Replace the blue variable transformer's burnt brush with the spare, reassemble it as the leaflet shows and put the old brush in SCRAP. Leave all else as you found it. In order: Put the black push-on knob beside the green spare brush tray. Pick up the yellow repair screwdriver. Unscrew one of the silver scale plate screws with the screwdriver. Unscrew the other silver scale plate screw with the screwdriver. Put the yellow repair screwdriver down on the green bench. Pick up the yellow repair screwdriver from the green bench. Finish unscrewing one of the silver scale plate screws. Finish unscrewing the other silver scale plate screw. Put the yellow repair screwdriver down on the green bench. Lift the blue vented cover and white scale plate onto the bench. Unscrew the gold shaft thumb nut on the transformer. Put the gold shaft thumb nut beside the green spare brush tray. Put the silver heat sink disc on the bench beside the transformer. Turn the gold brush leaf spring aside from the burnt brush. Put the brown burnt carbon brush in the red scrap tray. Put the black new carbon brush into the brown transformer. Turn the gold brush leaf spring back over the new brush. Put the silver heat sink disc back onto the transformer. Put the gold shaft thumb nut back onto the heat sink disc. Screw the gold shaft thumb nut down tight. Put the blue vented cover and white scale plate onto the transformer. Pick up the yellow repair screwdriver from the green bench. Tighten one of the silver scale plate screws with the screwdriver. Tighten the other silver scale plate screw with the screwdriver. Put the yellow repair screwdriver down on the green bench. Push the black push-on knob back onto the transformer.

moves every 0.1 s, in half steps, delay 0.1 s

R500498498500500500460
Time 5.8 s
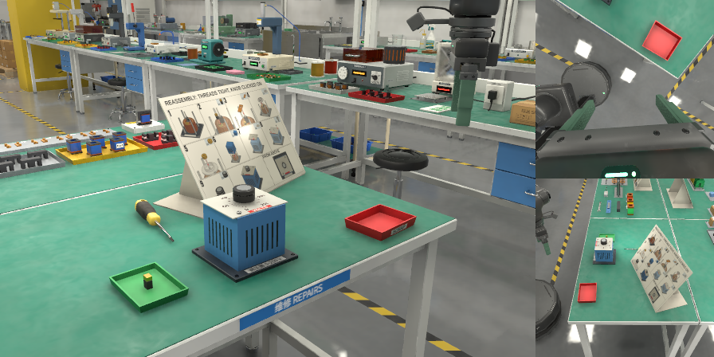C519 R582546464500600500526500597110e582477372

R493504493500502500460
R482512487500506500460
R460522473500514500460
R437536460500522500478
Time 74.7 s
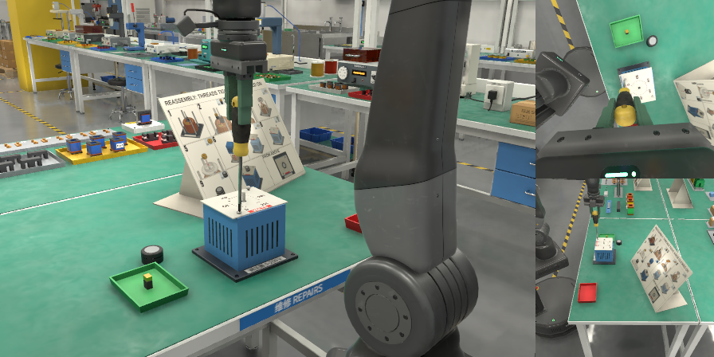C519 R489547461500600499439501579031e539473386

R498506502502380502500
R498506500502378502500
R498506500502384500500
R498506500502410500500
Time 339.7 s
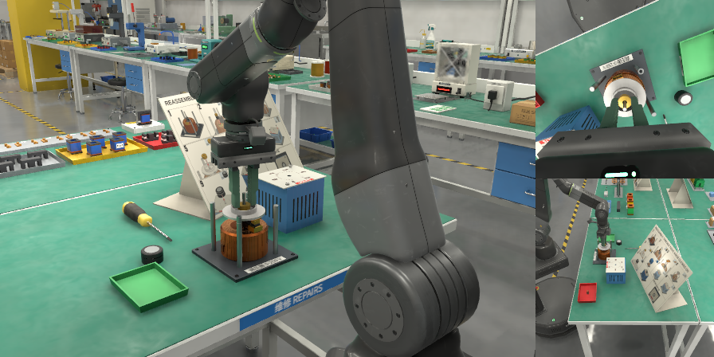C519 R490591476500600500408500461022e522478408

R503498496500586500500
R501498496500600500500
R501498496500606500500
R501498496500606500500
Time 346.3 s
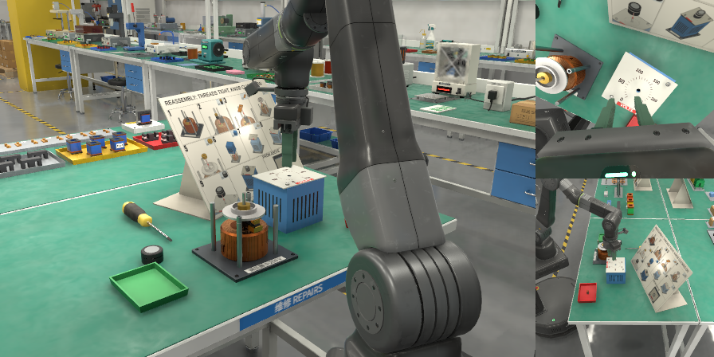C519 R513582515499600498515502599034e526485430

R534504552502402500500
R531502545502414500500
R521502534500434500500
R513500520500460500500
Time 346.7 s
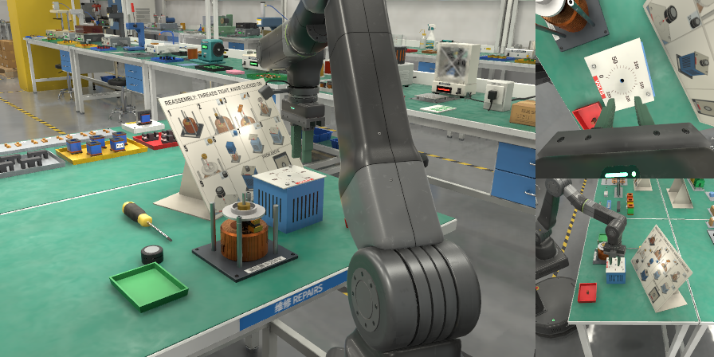C519 R520583526500600498449502586034e527491439

R507500509502480500500
R504500503502490500500
hold
hold
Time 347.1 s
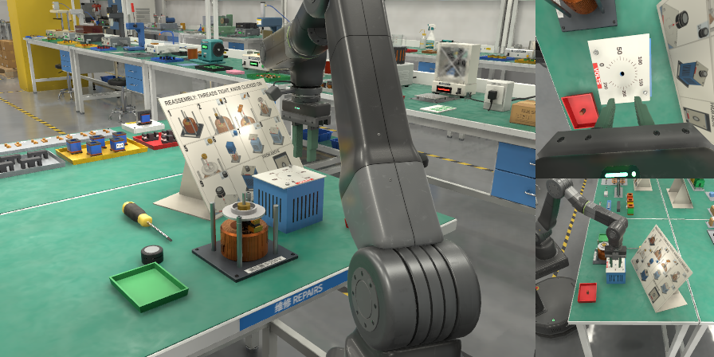C519 R521583528500600499437501577034e527492442

R500498498
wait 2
R500498498500500500540
R500498498500500500540
R500498498500500500540
R500498498500500500540
R500498498500500500540
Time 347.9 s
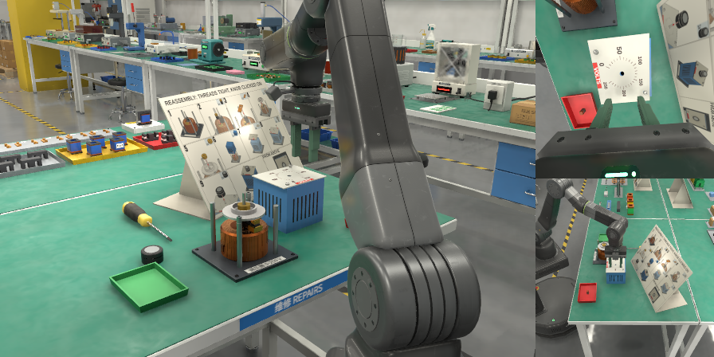C519 R522583528500600498437501578055e527492442

R500500498500500500540
R500500498500500500536
hold
hold
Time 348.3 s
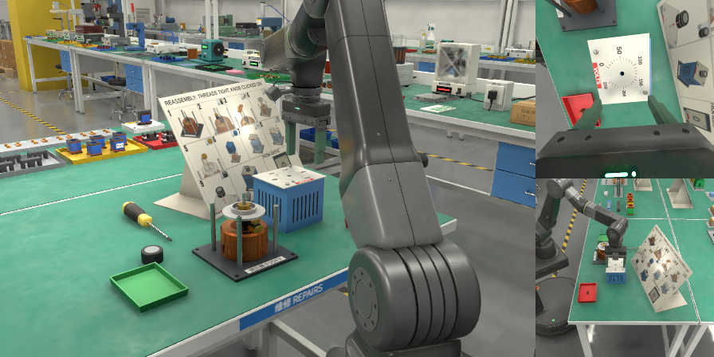C519 R522583528500600498437502578093e527492442

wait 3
R500500498
R500504498
R500512498500498498500
R500520498
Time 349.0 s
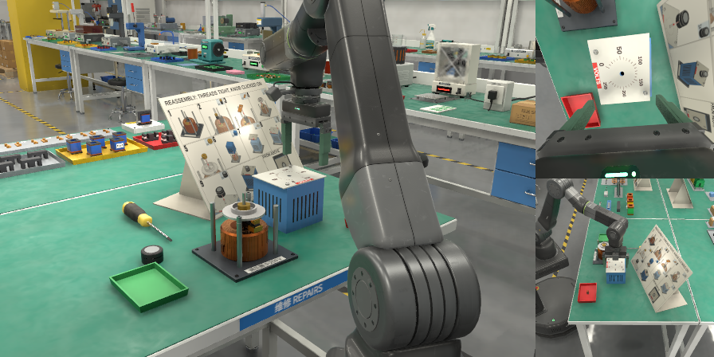C519 R522584528500600498437502578110e527492442

R498522498500498498500
R500522498
R500518498500498500500
R500512498
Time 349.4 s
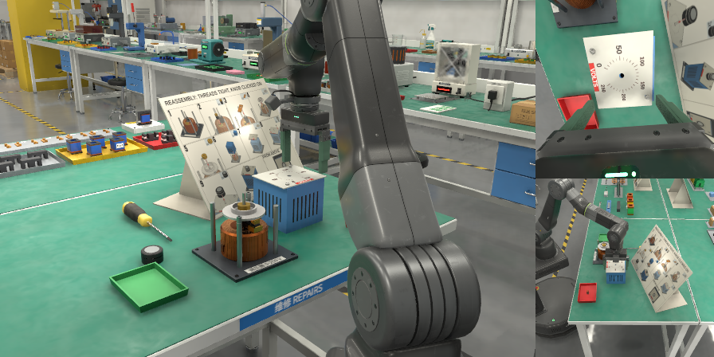C519 R521589528502600498436502577110e526494444

hold
R500500498
R500500498
hold
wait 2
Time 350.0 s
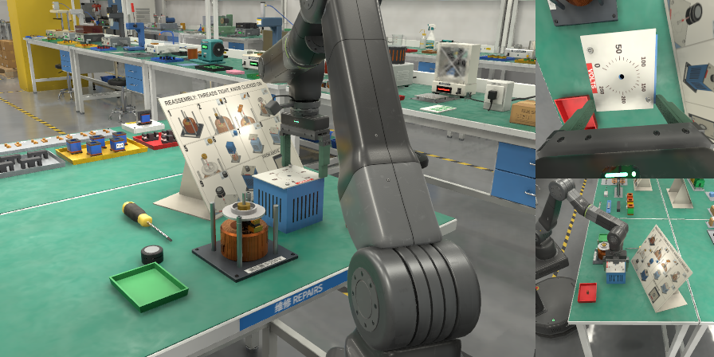C519 R521591528502600498435502576110e526494445

hold
R501500496
R503500494
R503500494
R503498494
hold
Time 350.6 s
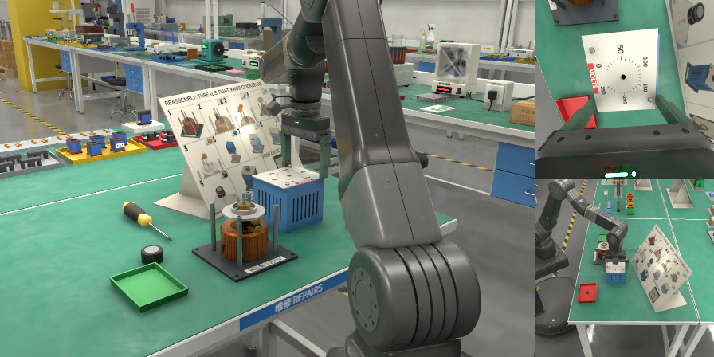C519 R522591528502600498435502576110e526494444

R503500496
R503502496502500500500
R501504496504500503500
R501504496503500505500
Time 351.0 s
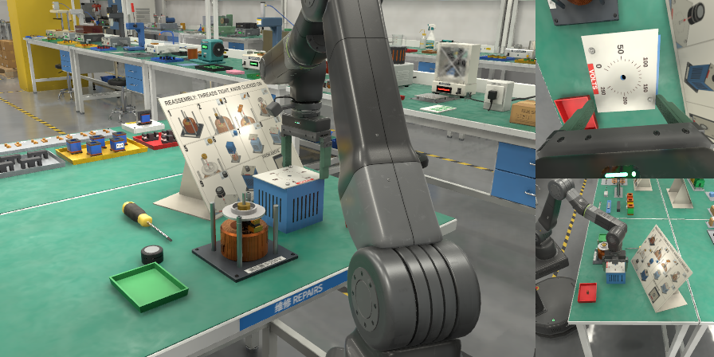C519 R522591527501600500435501576110e527493444

R501504496503500505500
R501504496504500503500
hold
hold
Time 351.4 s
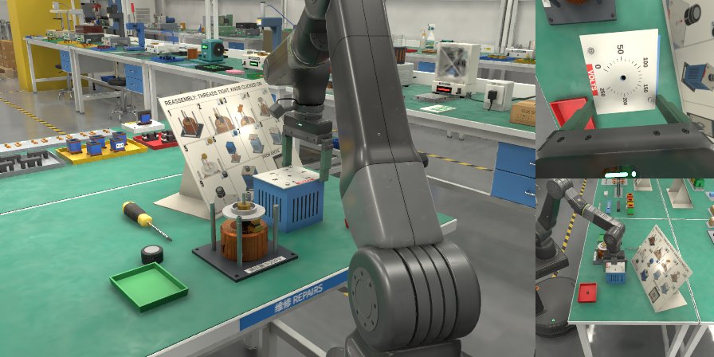C519 R522592527498600503436496576110e527492442

R503502496502500502500
R503506496505500505500
R500508498509500507500
R500508498509500507500
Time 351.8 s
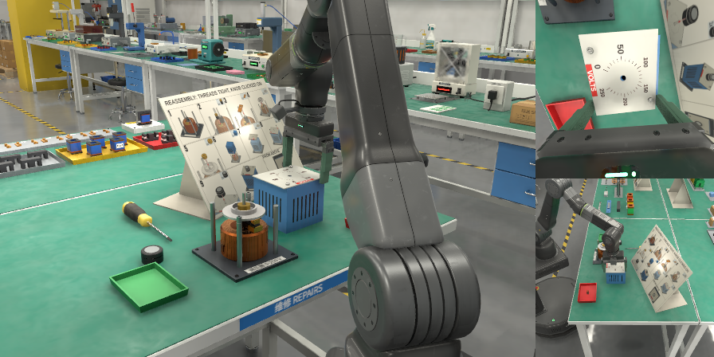C519 R522593527495600506436492576110e528492441

R500506498507500505500
R500506498506500503500
hold
hold
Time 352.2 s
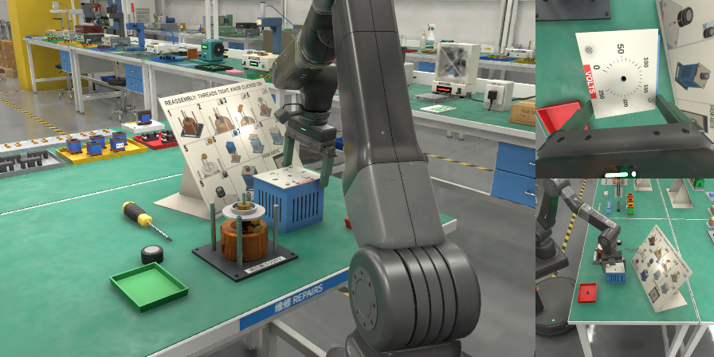C519 R522594528490599512436484575110e530490439

R500502498498500500500
hold
hold
R500502498498500498492
R500502498500500500500
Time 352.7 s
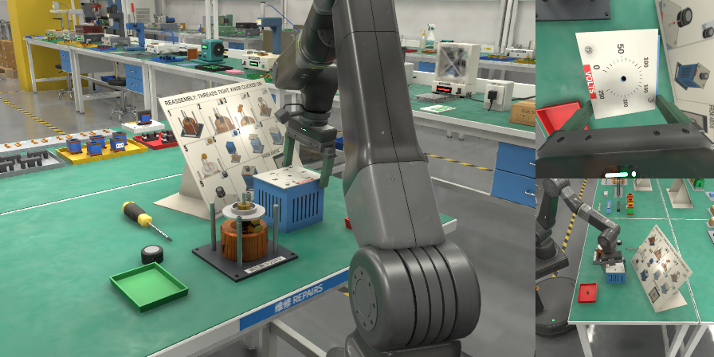C519 R522594528490599512436484575110e530490439

hold
hold
hold
hold
hold
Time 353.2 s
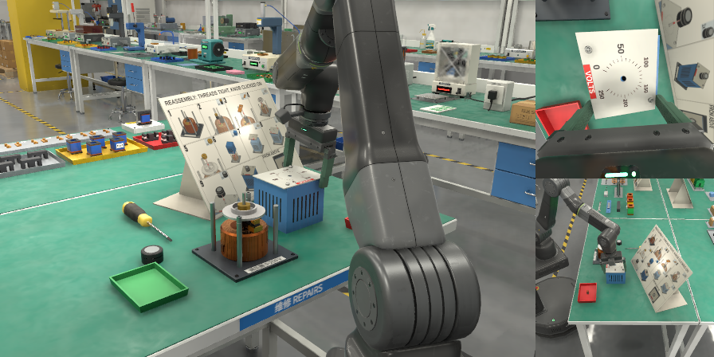C519 R522594528490599512437484576109e530490439

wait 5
R498500498500498498500
R495496495503498494500
R491490491508500489500
R486482486510500485500
R480478483513500480500
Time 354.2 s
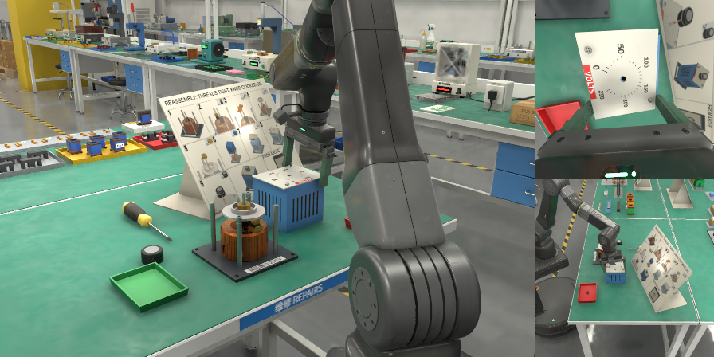C519 R521593527493599515436484575109e529489437

R477476480518498476500
R475476478518498476500
R473478476518498476500
R473482476518500476500
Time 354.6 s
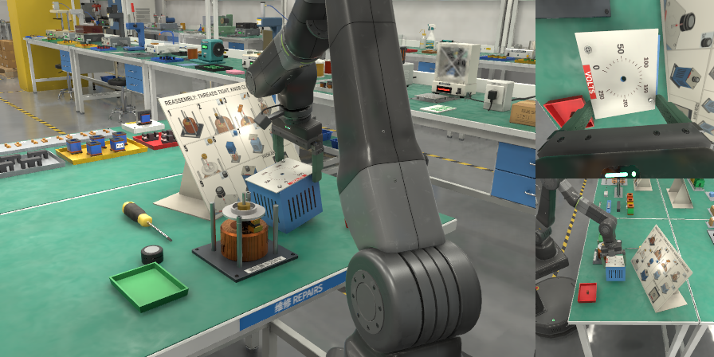C519 R517588523509596528433485573109e525485429

R471484475518500476500
R471484477518500478500
R473484478515498480500
R482482485510498487500
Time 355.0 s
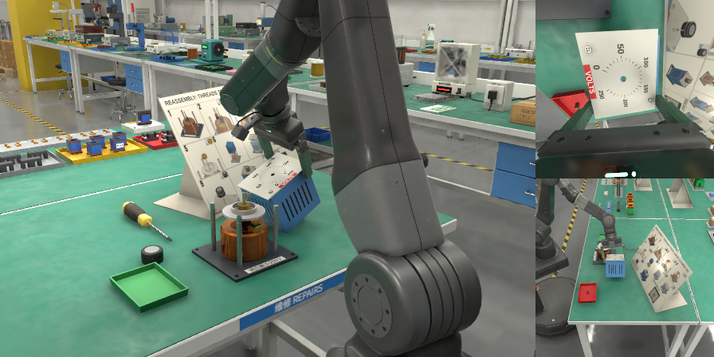C519 R511585518525588541431486571109e521483422

R493480493
R500484498
R500490498502500500500
hold
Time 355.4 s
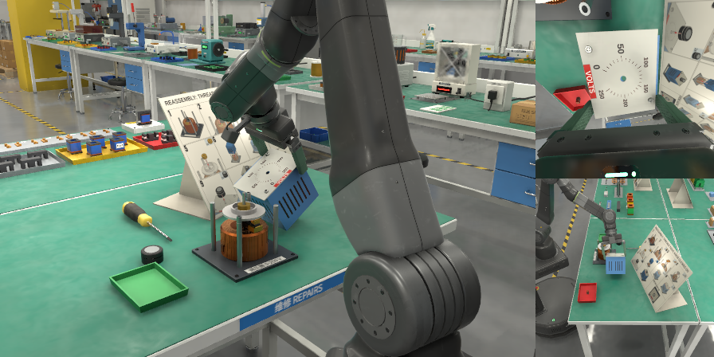C519 R509582517530584545430487570109e520482420

hold
R500496498500500500500
hold
R500492498
R499484496
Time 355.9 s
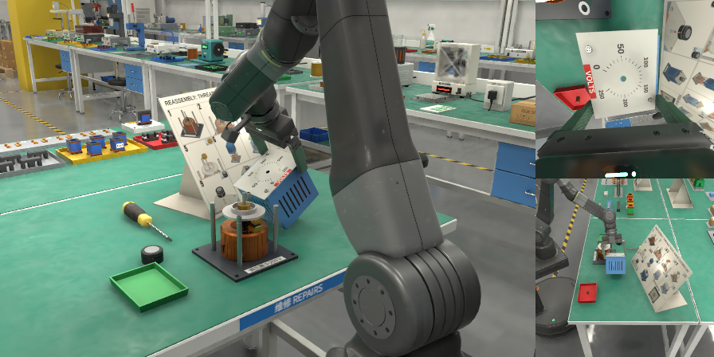C519 R509581517530584546430487570109e520482419

R499470496
R500454498
R500438500
R500426498
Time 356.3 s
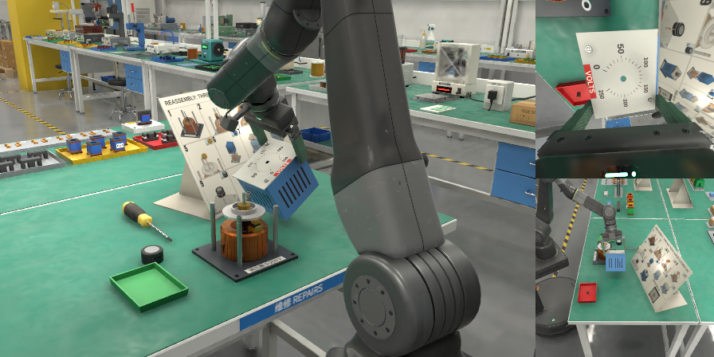C519 R509574517530584546430487570109e521481417

R498420498
R498418498
R497424493
R494430485500500498500
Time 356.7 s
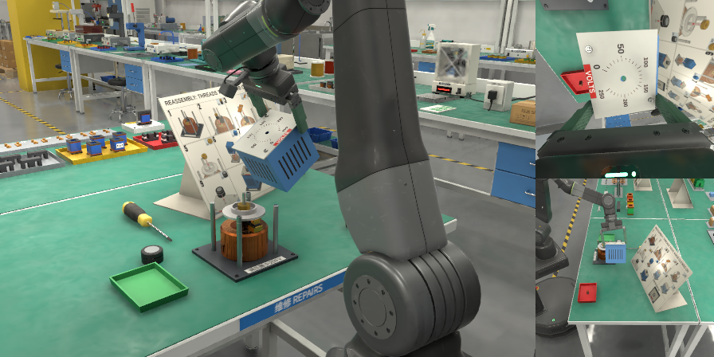C519 R509558517530584546430487570109e525478411

R486444472
R477460456
R469476440
R463490427
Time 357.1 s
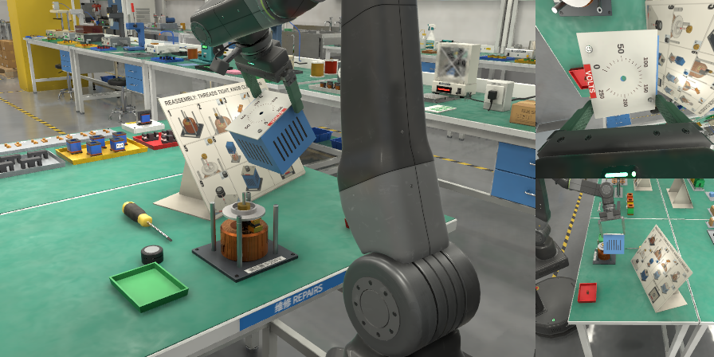C519 R505548510531584546430488570109e527476405

R460496421
R460498421
R460498421
R458498419
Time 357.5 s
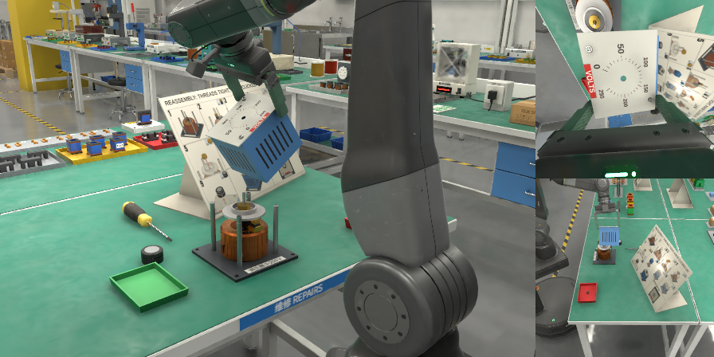C519 R496547493531583546430488570109e530474396

R458498419500502502500
R460500421
R467506436500500500492
R479514456
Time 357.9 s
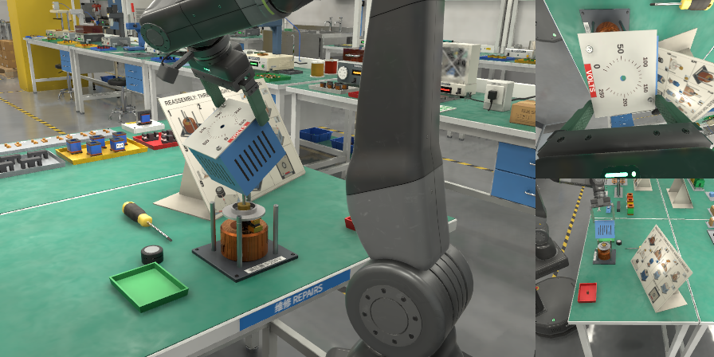C519 R488547476531583546430487570108e533473389

R489516478
R495514491
R498510498
R500504498
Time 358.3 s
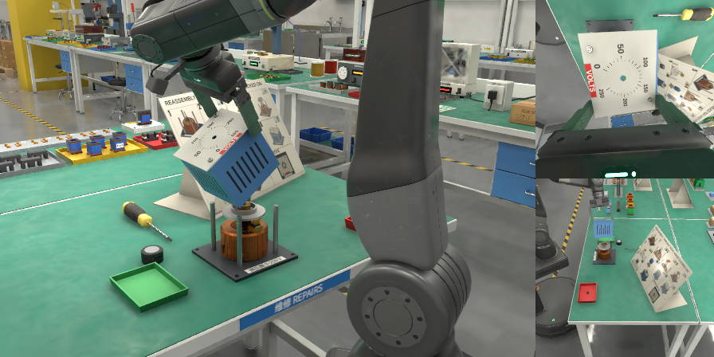C519 R486551472531583546430487570108e533473388

hold
hold
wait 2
R500502498497502504500
R500508498495504505500
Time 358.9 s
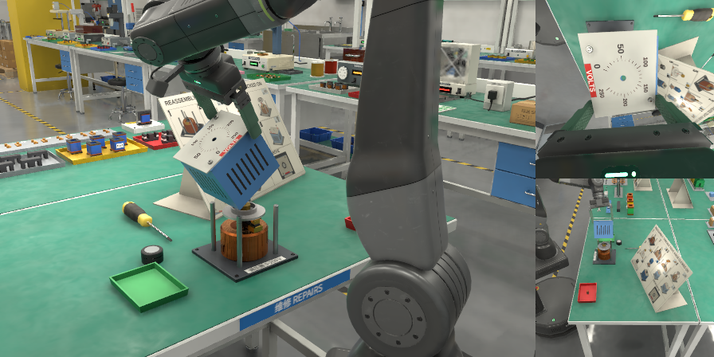C519 R486552472531584546430487570108e533473388

R504516501495502505500
R506522503497500506500
R513526506494500509500
R519528511490500513500
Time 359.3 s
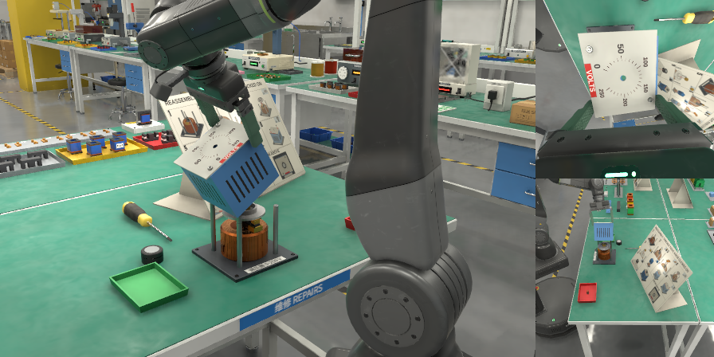C519 R487556473528586542432487572108e532473389

R524532516487500518500
R525538518484500522500
R527542518482500524500
R527548518482500524500
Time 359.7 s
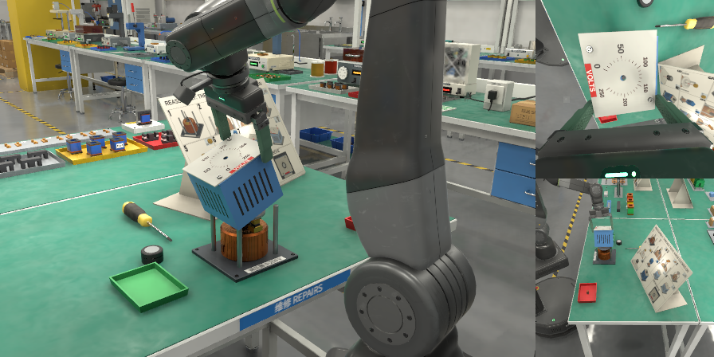C519 R492564477515594532434485573108e533473390

R525550518482500524500
R524548516482500522500
R520546513485500518500
R515544508490500515500
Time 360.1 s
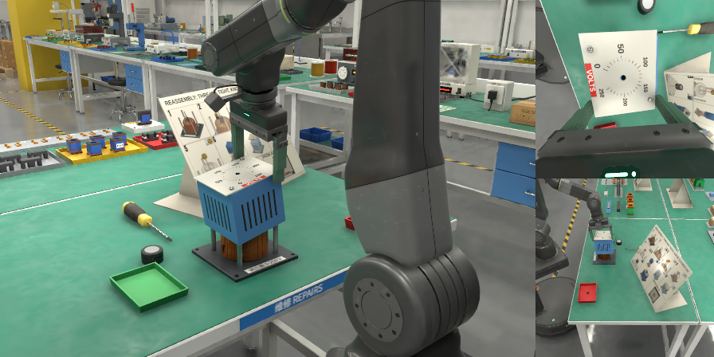C519 R497576481498598519436484575108e532474396

R509536506493502509500
R506528501495502505500
R504520501
R502514498
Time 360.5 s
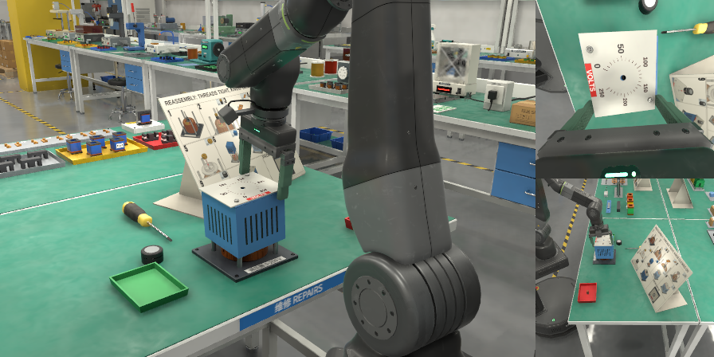C519 R498584482492599513437484576108e530475402

R500510498
R500508498
R500504498
R500500498
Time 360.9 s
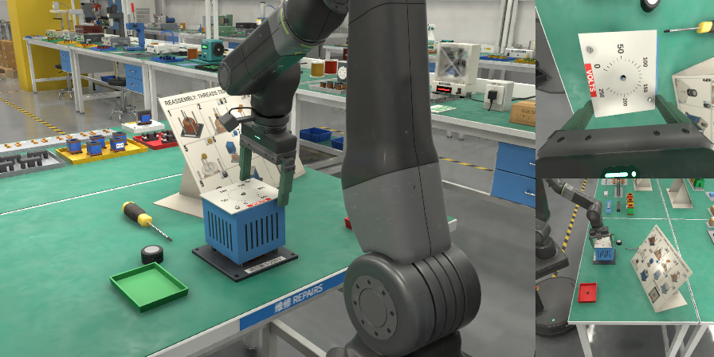C519 R498587482492599513437484576108e529475403

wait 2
R500502498
R500508498
R500510498500500500500
R500508498
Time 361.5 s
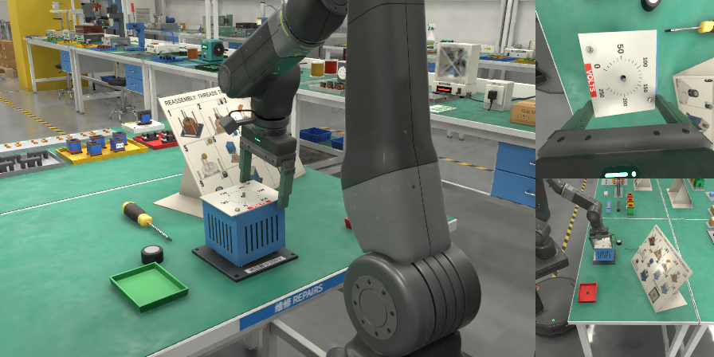C519 R498588482492599514437484576108e529476404

R500506498500500502500
R500504498497500504500
R500504498
R501502496500500502500
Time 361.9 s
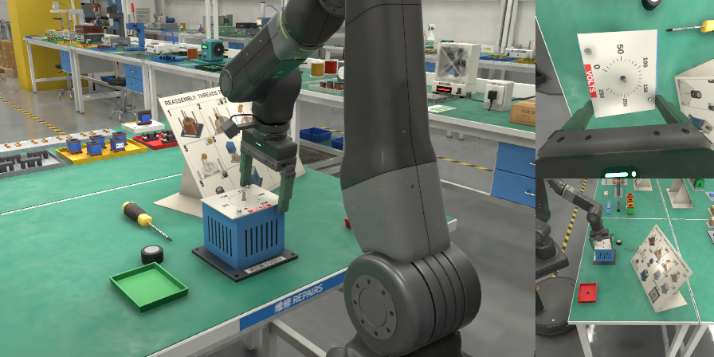C519 R499590483490599512438484577108e528476406

R499502496500500502500
hold
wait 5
R499500496500500500510
hold
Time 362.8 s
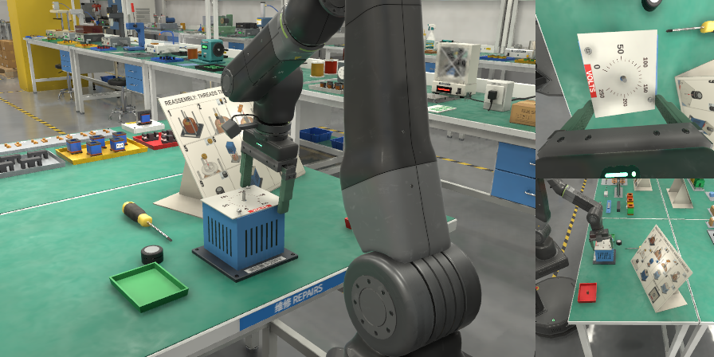C519 R499590483490599512438484577108e528476406

hold
R500500498
hold
R500496498
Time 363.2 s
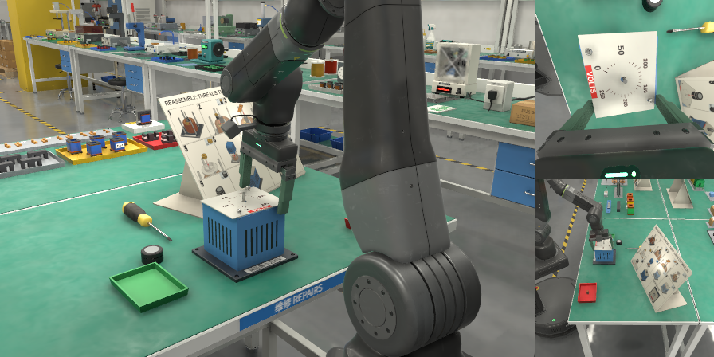C519 R498590482490599512438485577110e528476406

R500494498
R500492498
R500490498
R500484498
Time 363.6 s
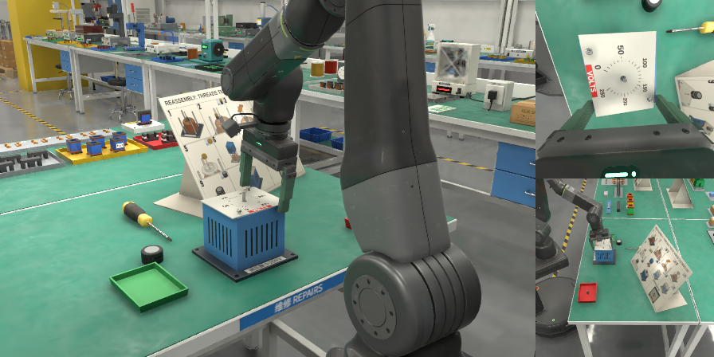C519 R499589482490599512438484577110e529476405

R500476498
R496466497500502500500
R488458500500506500500
R453468513498524500500
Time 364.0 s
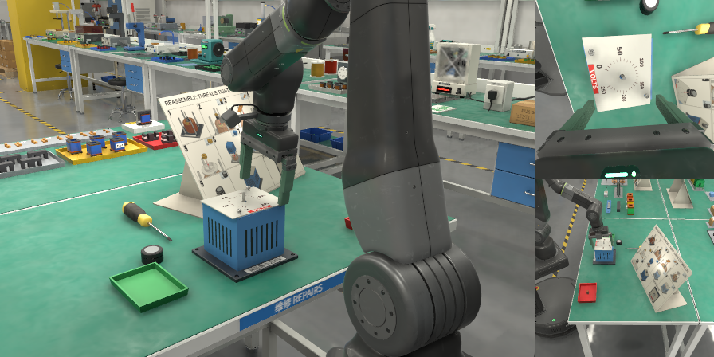C519 R498585482490599512438485577110e530475403

R413486527496544497500
R389498537494554497500
R387500539494558497500
R390504543494558499500
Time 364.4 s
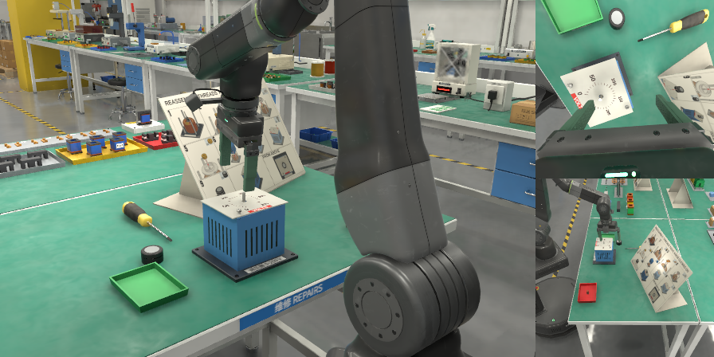C519 R482580487495599511461487591110e522478408

R393510548494558501500
R399526551494558501500
R403540552496558501500
R405550552496558501500
